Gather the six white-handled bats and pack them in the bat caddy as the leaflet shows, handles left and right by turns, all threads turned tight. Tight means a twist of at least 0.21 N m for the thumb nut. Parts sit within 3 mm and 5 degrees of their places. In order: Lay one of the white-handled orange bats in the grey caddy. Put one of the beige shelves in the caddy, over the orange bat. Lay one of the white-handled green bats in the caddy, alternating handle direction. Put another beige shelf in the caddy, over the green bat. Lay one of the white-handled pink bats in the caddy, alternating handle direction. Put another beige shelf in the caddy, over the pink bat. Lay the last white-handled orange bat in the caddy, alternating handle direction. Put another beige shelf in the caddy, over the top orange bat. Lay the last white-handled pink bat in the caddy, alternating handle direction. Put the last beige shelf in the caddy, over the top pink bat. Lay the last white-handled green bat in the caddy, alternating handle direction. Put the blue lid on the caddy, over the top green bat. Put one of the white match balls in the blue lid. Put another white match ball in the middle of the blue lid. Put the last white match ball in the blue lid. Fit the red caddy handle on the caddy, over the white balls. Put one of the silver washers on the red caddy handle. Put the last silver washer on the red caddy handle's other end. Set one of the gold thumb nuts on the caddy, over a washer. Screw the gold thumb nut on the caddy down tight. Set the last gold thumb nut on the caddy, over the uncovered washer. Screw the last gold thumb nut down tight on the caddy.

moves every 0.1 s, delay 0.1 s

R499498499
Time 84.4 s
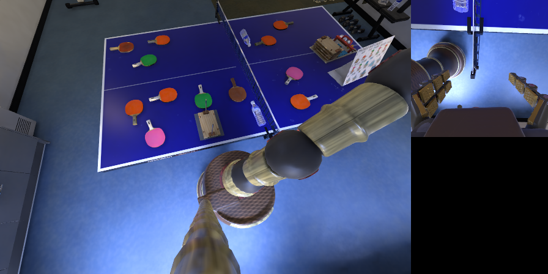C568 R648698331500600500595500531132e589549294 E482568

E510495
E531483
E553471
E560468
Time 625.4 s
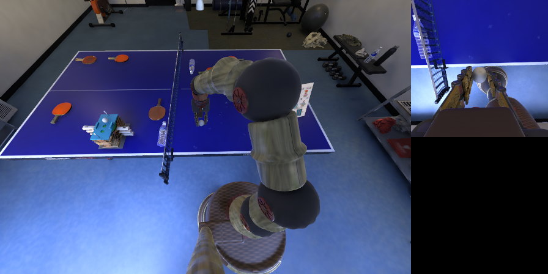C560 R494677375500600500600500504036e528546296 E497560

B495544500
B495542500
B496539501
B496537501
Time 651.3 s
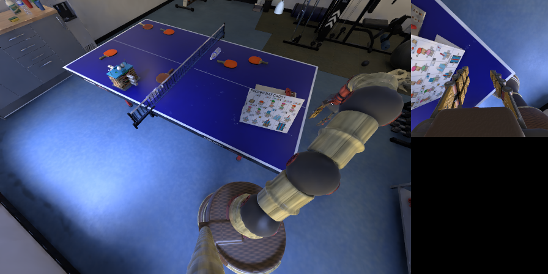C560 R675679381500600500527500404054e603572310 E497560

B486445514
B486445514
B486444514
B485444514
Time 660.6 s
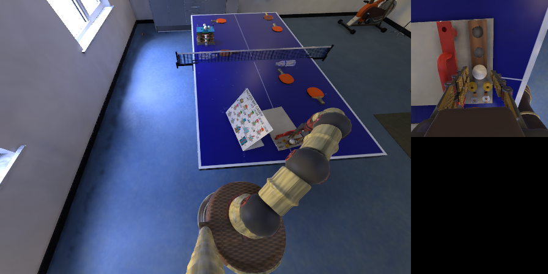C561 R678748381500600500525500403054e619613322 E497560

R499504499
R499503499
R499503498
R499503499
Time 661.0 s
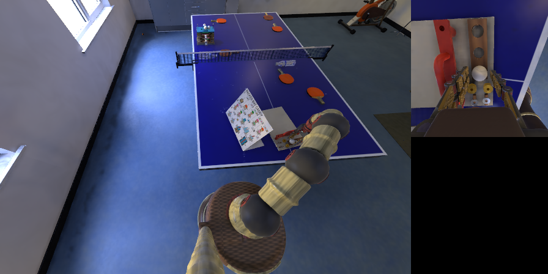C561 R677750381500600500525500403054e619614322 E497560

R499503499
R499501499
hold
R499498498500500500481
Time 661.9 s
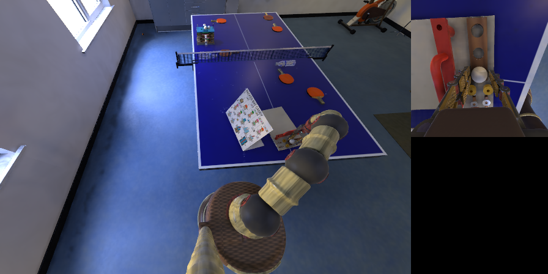C561 R677752381500600500525500403043e620616323 E497560

hold
hold
hold
hold
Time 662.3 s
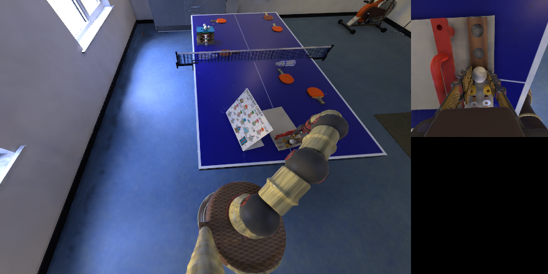C561 R677752381500600500525500403036e620616323 E497560

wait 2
R499491499
R499482499
R499469499
R498459498
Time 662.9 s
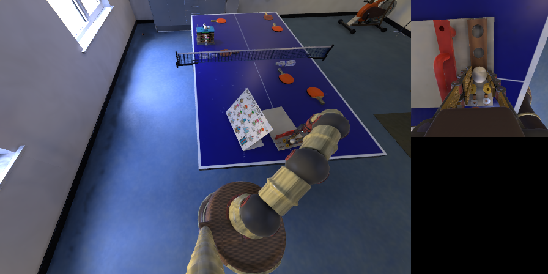C561 R677749381500600500525500403036e619613322 E497560

R499449499
R499445499499500500500
R500443499
R499443499
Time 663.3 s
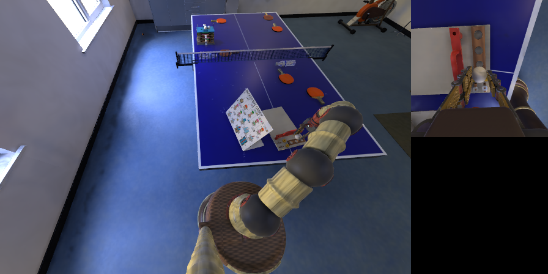C560 R677729381500600500525500403036e616599319 E497560

R499442499
R499442499
R497443499500499500500
R492445498
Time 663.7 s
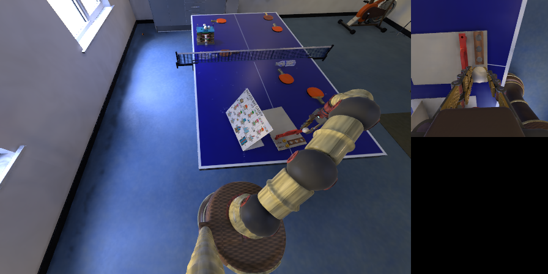C561 R678705381501600500525500403036e612585315 E497560

R482450498500497501500
R470460497499494501500
R458474496499491500500
R449485495499489500500
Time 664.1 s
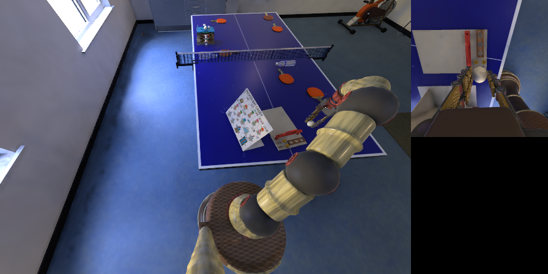C560 R670685381500600500530500405036e604572310 E497560

R445493493500489501500
R444496493500488501500
R444497494500488501500
R445496494500489501500
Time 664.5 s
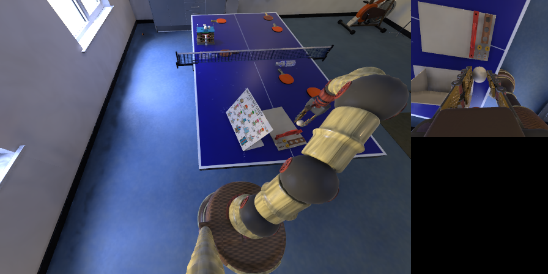C560 R648682379501600500546500411036e591560306 E497560

R445497494499489501500
R444497494499488501500
R444497494500488501500
R445496494500489501500
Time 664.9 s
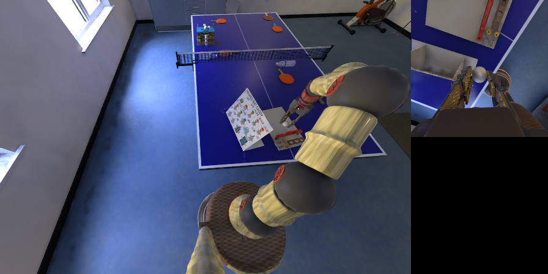C560 R625681377501600500560499420036e579553302 E497560

R445497493500489501500
R444497494500488501500
R444497494500488501500
R444497494500489501500
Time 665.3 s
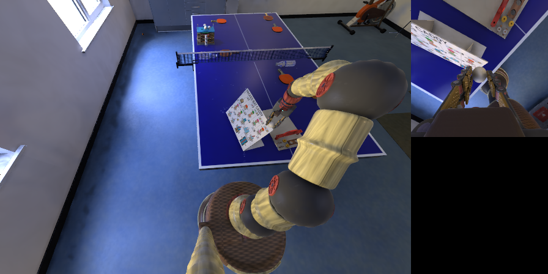C560 R602680374501600500573500432036e567547297 E497560

R444497494500489501500
R445497494500488501500
R445497494500488501500
R445497494500489501500
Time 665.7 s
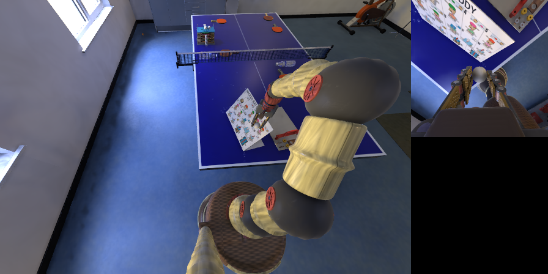C560 R578680372501600500584499446036e558544292 E497560

R445497494499489501500
R445497495500488501500
R445497495500488501500
R445497495500489501500
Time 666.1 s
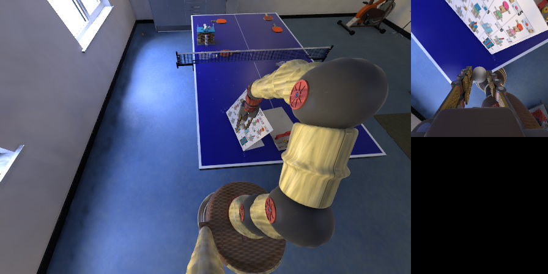C560 R554679370501600500592499461036e549542289 E497560

R446496495500489502500
R446497494500488502500
R446497494500488501500
R446497495500489501500
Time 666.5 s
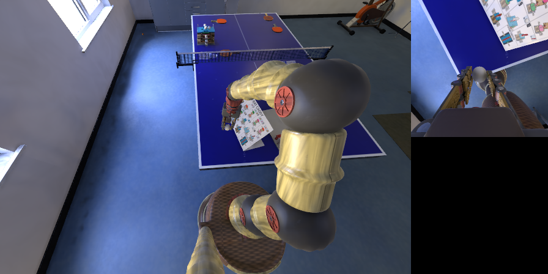C560 R531678368501600500597499477036e542541287 E497560

R446497495500489502500
R447497495499489502500
R452497495499490501500
R460497496500491501500
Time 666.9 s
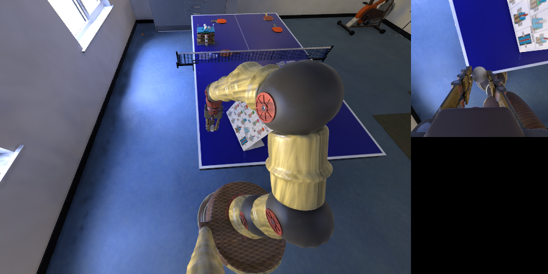C560 R507677365501600500600499494036e534542288 E497560

R472497498500493502500
R483497498500496502500
R493498499
hold
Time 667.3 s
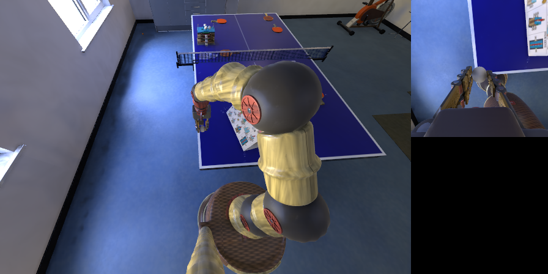C560 R495677364501600500600499504036e530543288 E497560

hold
hold
hold
hold
R502498499
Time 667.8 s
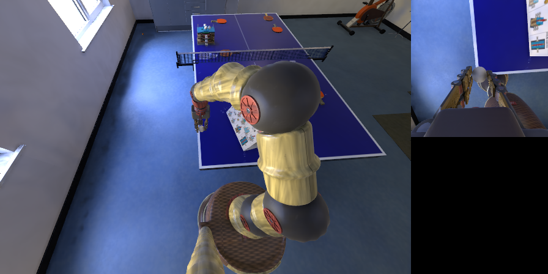C560 R494677364500600500600500504036e529543289 E497560

hold
hold
hold
B500501499
B499505495
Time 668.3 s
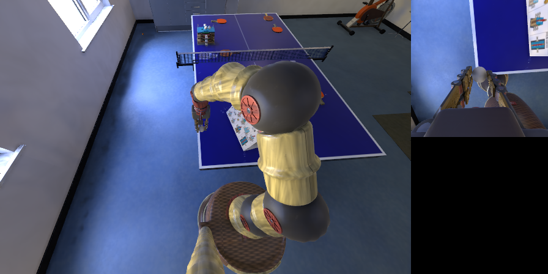C560 R494677364500600500600500504036e529543289 E497560

R501499499 B498511490
B497517485
B497522480
B496528474
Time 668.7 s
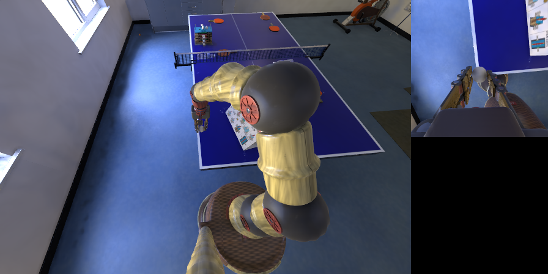C560 R493677364500600500600500504036e528543288 E497560

B495533469
B495538465
B495542462
R501498499 B494546458
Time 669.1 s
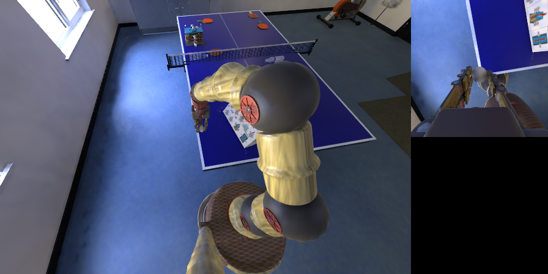C560 R493677364500600500600500504036e528543289 E497560

B493550455
B493553452
B493554450
B493556449
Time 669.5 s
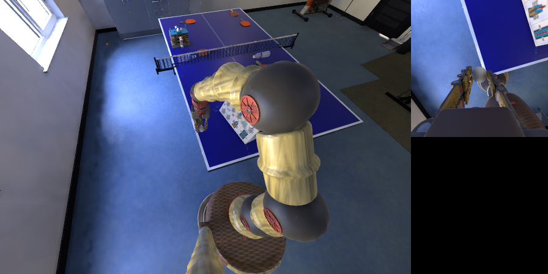C560 R493677364500600500600500504036e529543289 E497560

B493557448
B493558447
B493558447
B493557448
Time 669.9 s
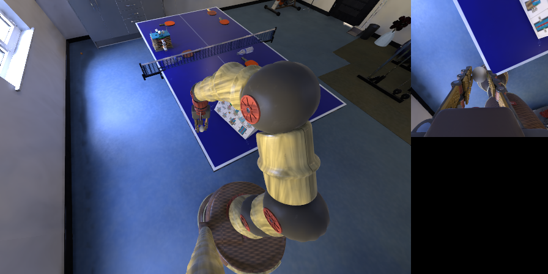C560 R494677365500600500600500504036e529543289 E497560

B494555450
B494553452
B494550454
B494547457
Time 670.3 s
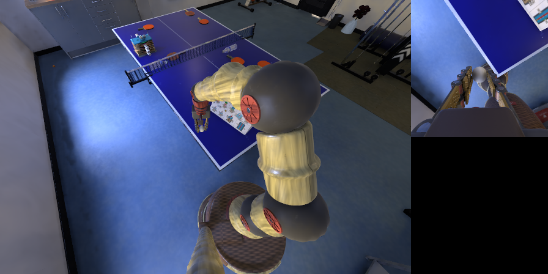C560 R494677365500600500600500504036e530543289 E497560

B494543461
B494539464
B495534468
B496529473
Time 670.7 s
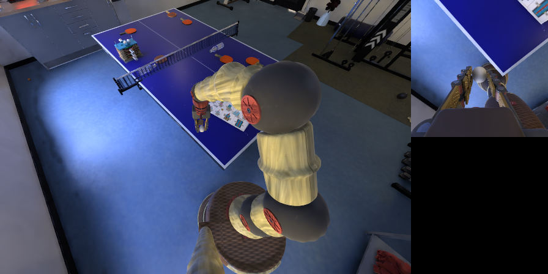C560 R494677364500600500600500504036e530543289 E497560

B497524478
B497519483
B498513489
B499507494
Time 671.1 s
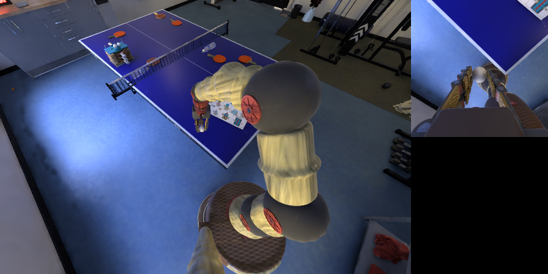C560 R495677364500600500600500504036e530543289 E497560

hold
B501504499
B503509498
B504514497
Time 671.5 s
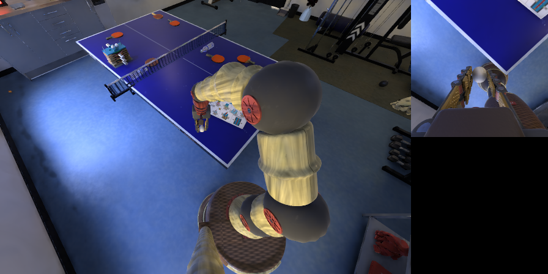C560 R494677364500600500600500504036e529543289 E497560

B506519495
B507524494
B509529493
B510533492
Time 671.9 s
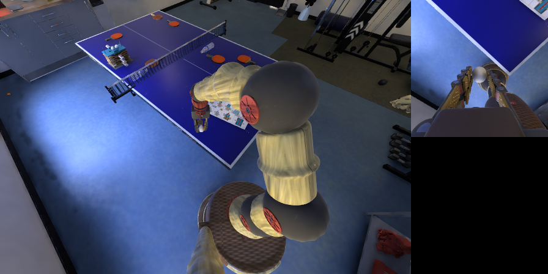C560 R493677364500600500600500505036e529543289 E497560

B511537490
B513541489
B514546488
B515550488
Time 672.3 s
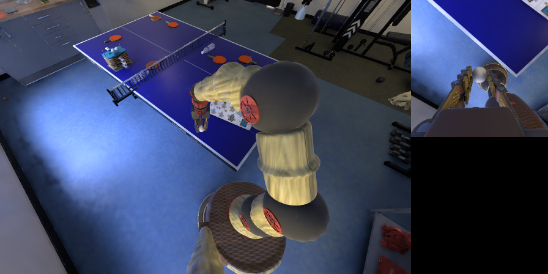C560 R493677365500600500600500504036e528543289 E497560

B516553487
B517556486
B518559485
B519562484
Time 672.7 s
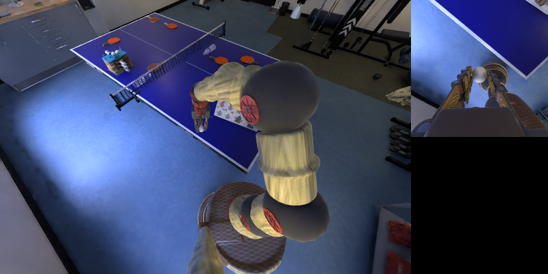C560 R493677364500600500600500504036e529543289 E497560

B520565483
B520567483
B521568483
B522569483
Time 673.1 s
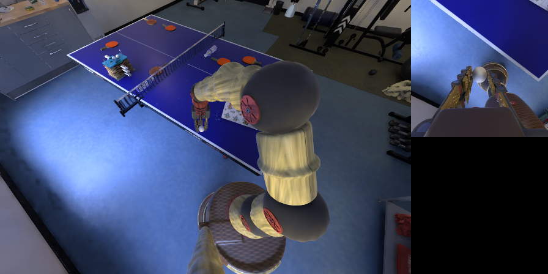C560 R494677364500600500600500504036e529543289 E497560

B522571482
B522572481
B522572481
B522572482
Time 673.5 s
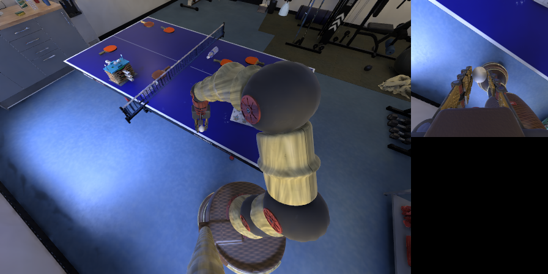C560 R494677364500600500600500504036e529543289 E497560

B522571482
B522571482
B522570482
B521569483
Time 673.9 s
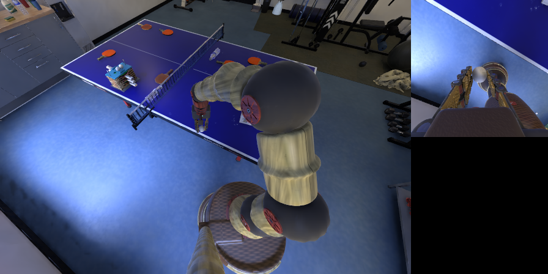C560 R494677364500600500600500504036e530543289 E497560

B521567483
B520565483
B519563484
B518561485
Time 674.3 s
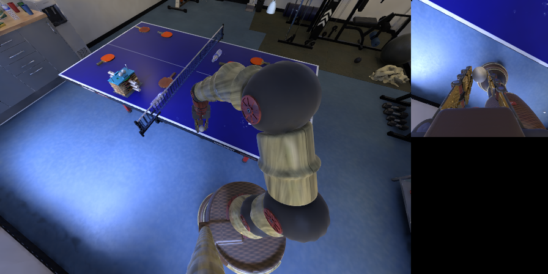C560 R494677364500600500600500504036e530543288 E497560

B518558486
B517554486
B516551487
B514547488
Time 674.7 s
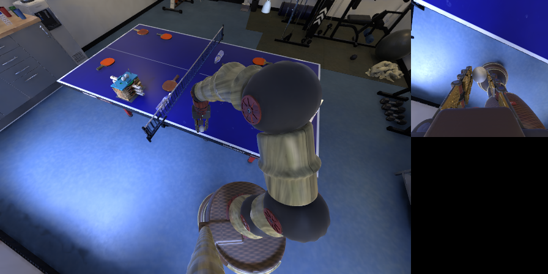C560 R494677364500600500600500504036e530543288 E497560

B513543489
B512540490
B510536491
B509531492
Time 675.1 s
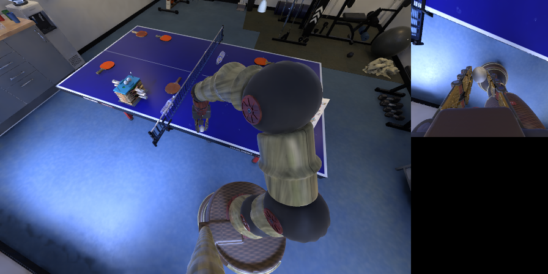C560 R494677364500600500600500504036e530543288 E497560

B508526493
B507521495
B505516496
B503511497
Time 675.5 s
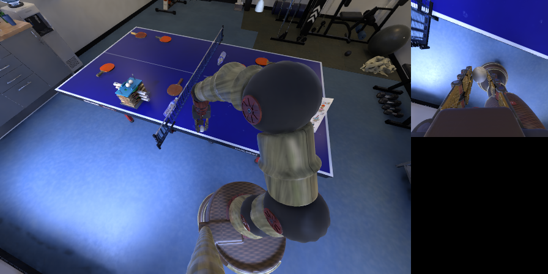C560 R495677364500600500600500504036e531543288 E497560

B502507498
hold
hold
hold
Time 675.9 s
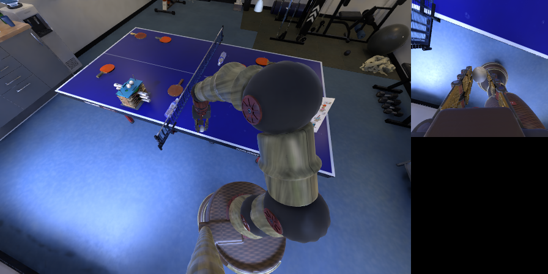C560 R495677364500600500600500504036e530543288 E497560

B500501500
B501503499
B502508498
B503513497
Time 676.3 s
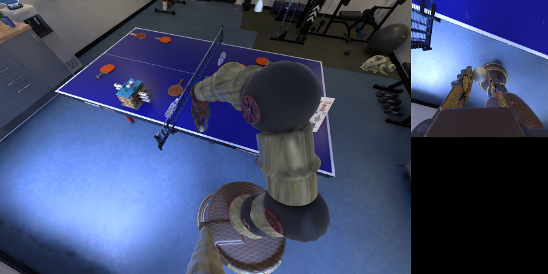C560 R494677364500600500600500504036e529543289 E497560

B505517496
B507522495
B508527494
B508531493
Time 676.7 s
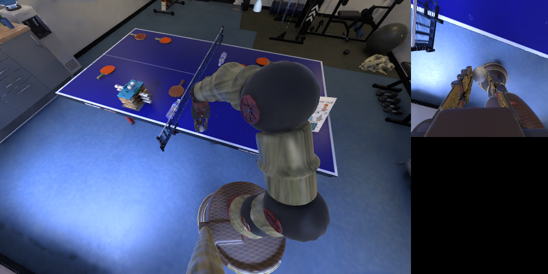C560 R493677365500600500600500505036e528543289 E497560

B509536492
B511540491
B513544490
B514547489
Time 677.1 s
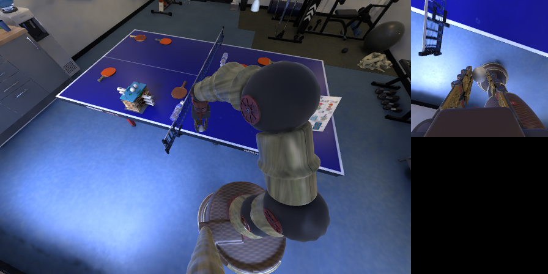C560 R493677364500600500600500504036e529543289 E497560

B514551488
B515554487
B516557486
B517560486
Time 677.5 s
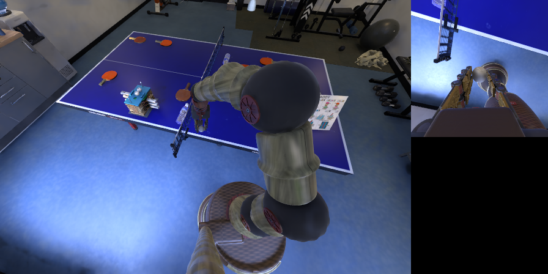C560 R493677364500600500600500504036e529543289 E497560

B518563486
B519565485
B519567484
B520569484
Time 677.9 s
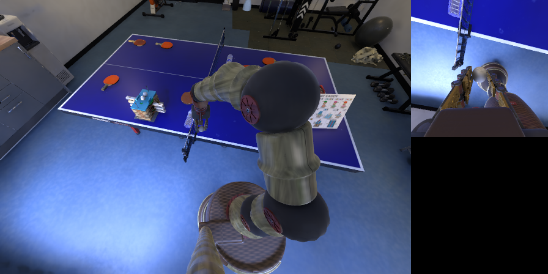C560 R494677365500600500600500504036e529543289 E497560

B520571484
B520571484
B521572483
B521573483
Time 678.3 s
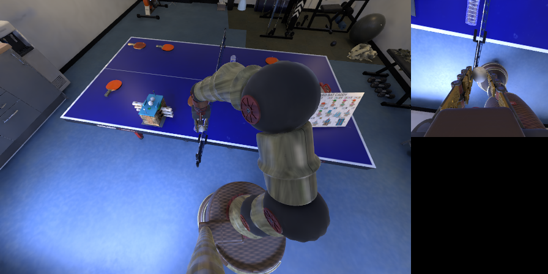C560 R494677364500600500600500504036e529543289 E497560

B521573483
B521572483
B521572483
B520571484
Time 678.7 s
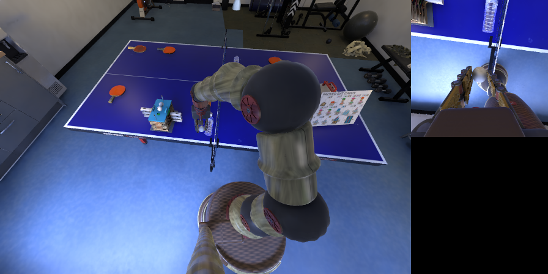C560 R494677364500600500600500504036e530543289 E497560

B520570484
B520569484
B519567485
B518565485
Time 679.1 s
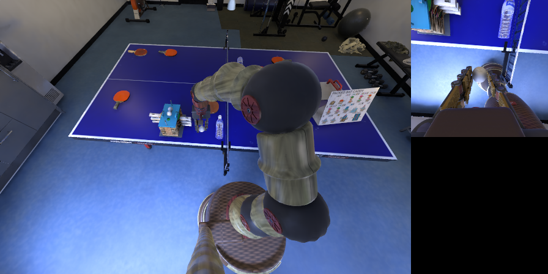C560 R494677364500600500600500504036e530543289 E497560

B518563485
B517560486
B516557487
B515554488
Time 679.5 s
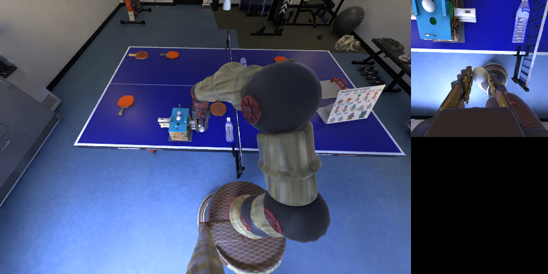C560 R494677364500600500600500504036e530543288 E497560

B514551488
B514547489
B513543490
B511539491
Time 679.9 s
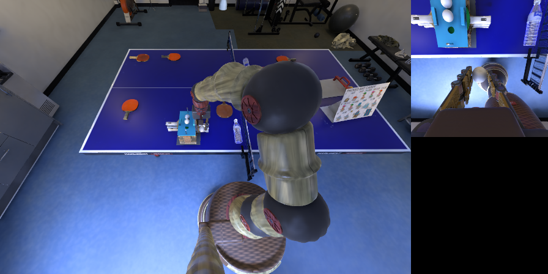C560 R495677364500600500600500504036e530543289 E497560

B509535492
B508531493
B508527494
B507522495
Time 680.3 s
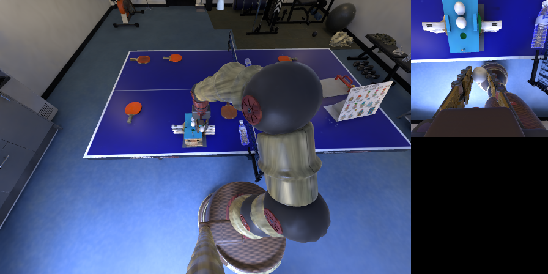C560 R495677364500600500600500504036e530543288 E497560

B505517496
B503513497
B502508498
hold
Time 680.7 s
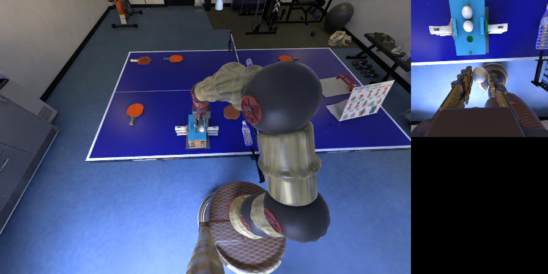C560 R495677364500600500600500504036e530543288 E497560

B505502500
B513505500
B522509499
B529512499
